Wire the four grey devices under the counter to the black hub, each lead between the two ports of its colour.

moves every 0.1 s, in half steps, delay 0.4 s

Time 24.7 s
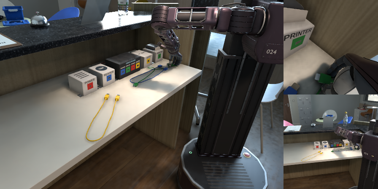C530 R557620557491599506563500578023t513522604i517557605m504559605r489556602l477558592e527538484

R504500499498468501500t499493502
R504500501500462500500l500498500
R503500501502474499500i500499500m500500501r500499500
hold
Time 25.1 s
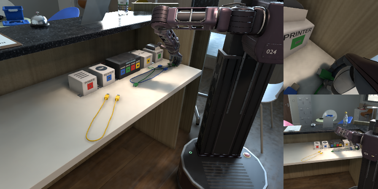C530 R557620557492599506563500578013t514530602i517557605m503555604r489554602l476555592e527539484

hold
Rt500504499i500497499
Rt501511497i500494498m500498499
Rt502518495i500491498m500496499
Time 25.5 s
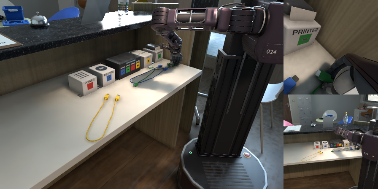C530 R558620557491599504547501588020t513523604i517558606m504555605r489552602l476553592e527540484

Rt502518494i500491498
R502498499m500496498r500499500
Rt501515495i500488497m500496499r500498500l500498500
hold
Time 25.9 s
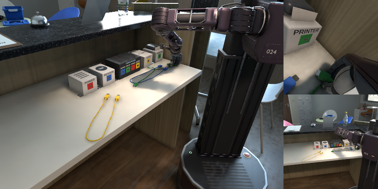C530 R558620557491599504546500589015t513526603i517555605m504554605r489551602l476553592e527540484

Rt501515494m500496499r500498500
Rt501516494i499487496m500495499r500497500l501498500
R501498497
R503482497
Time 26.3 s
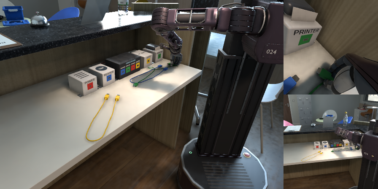C530 R558620557491599504546501589011t513531603i518556606m503552604r489551602l476552592e527540484

R507458495
R508438493502506499500
R505430490501516497500
R498446488500526494500t501517493i500486496m500495498r501497499l500499500
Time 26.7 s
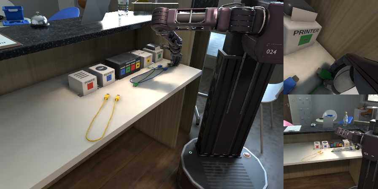C530 R558620557491599504546501589010t513531603i517556606m503551605r489550603l477550592e527540484

R494468487499534492500
R489488491499536492500
R486496496501534491500
R484508503502524493500
